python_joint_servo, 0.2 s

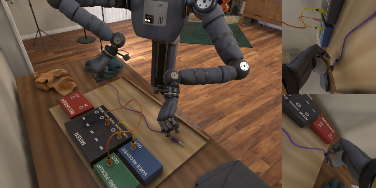R joints 101 28 -130 131 -127 93 -47, 401 -183 88, -8 -21 -98, 89 -45 2, 2, tips 13 34 124, 16 58 126, 7 45 63, -10 43 57, -22 42 51. L joints 33 42 -58 111 -3 -78 26, 553 252 47, 27 59 -76, -93 36 -5, 14, tips 15 -27 124, 15 -68 126, 6 -44 74, -10 -41 66, -21 -39 59. Torso joints 686. Base. Camera 1064 330 639, -72 -31 -62, -40 92 0
right.servo_j([1.755, 0.482, -2.265, 2.293, -2.221, 1.627, -0.817])
right.gripper.move(0.002)
right.move_thumb(0.013, 0.034, 0.124)
right.move_index(0.016, 0.058, 0.126)
right.move_middle(0.007, 0.045, 0.063)
right.move_ring(-0.010, 0.043, 0.057)
right.move_little(-0.022, 0.042, 0.051)
left.servo_j([0.576, 0.733, -1.004, 1.933, -0.057, -1.367, 0.449])
left.gripper.move(0.014)
left.move_thumb(0.015, -0.027, 0.124)
left.move_index(0.015, -0.068, 0.126)
left.move_middle(0.006, -0.044, 0.074)
left.move_ring(-0.010, -0.041, 0.066)
left.move_little(-0.021, -0.039, 0.059)
torso.move(0.686)
base.move(0.000, 0.000, 0.000)

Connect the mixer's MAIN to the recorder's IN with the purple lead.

right.gripper.move(0.000)
right.move_thumb(0.015, 0.044, 0.121)
right.move_index(0.017, 0.048, 0.123)
right.move_ring(-0.011, 0.043, 0.056)
right.move_little(-0.021, 0.041, 0.051)
left.servo_j([0.560, 0.733, -1.008, 1.914, -0.074, -1.343, 0.461])
left.move_index(0.015, -0.069, 0.126)
